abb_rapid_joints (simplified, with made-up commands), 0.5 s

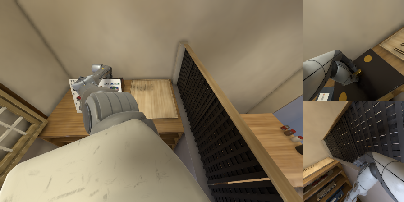R joints -59 5 10 138 91 -69 -27, 137 -164 125, 0 85 -52, 99 8 14, 104, tips 9 -10 133, 25 112 135, 6 113 135, -11 113 131. L joints -29 62 33 47 67 -39 7, 71 1009 129, 1 2 -100, -38 -92 -2, 8, tips 17 -42 135, 27 -66 137, 7 -66 136, -11 -43 71. Torso joints 916. Base. Head 64 48. Camera 83 75 763, 29 60 -75, 90 -43 0
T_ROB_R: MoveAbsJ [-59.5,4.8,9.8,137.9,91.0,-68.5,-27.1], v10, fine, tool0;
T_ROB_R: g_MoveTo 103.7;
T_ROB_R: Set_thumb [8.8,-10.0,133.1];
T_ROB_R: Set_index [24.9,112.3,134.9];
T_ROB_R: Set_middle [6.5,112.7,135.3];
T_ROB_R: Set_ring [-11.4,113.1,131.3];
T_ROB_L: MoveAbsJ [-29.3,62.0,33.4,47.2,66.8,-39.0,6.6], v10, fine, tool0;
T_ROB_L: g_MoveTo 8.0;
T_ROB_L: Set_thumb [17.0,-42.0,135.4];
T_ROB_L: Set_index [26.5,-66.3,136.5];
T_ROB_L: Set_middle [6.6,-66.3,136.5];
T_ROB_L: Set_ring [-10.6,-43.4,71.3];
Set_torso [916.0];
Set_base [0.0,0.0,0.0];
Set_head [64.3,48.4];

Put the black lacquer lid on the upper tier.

T_ROB_R: Set_thumb [8.8,-9.9,133.1];
T_ROB_R: Set_index [24.9,112.2,134.9];
T_ROB_R: Set_middle [6.5,112.7,135.4];
T_ROB_R: Set_ring [-11.4,113.0,131.4];
T_ROB_L: MoveAbsJ [-28.8,62.0,33.1,46.6,66.9,-38.7,6.3], v10, fine, tool0;
T_ROB_L: g_MoveTo 16.9;
T_ROB_L: Set_thumb [15.0,-31.1,134.9];
T_ROB_L: Set_index [26.5,-71.4,136.5];
T_ROB_L: Set_middle [6.6,-73.3,136.4];
T_ROB_L: Set_ring [-10.6,-43.3,70.7];
Set_base [-0.1,-0.2,0.0];
